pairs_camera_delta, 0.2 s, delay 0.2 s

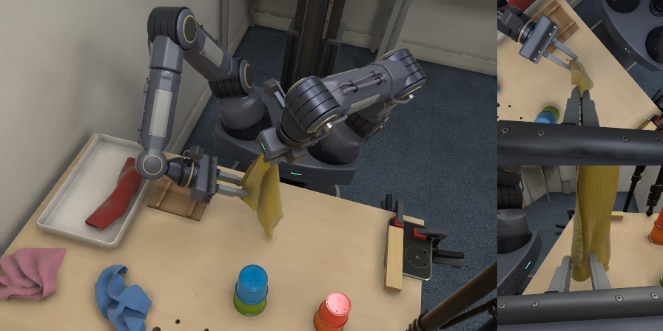R -17 54 1060, 92 26 31, 0 76 -65, 25. L 54 -15 891, -21 36 91, 89 -32 33, 2. Base. Camera 988, 6 -64 -76

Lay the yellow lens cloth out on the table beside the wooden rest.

R: position x=-4 y=-1 z=-1 rotation rx=+0.2 ry=+0.1 rz=-0.1 grip=+2 | L: position x=+0 y=+0 z=+0 grip=+1 | base forward=+0 left=+0 turn_left=+0.0
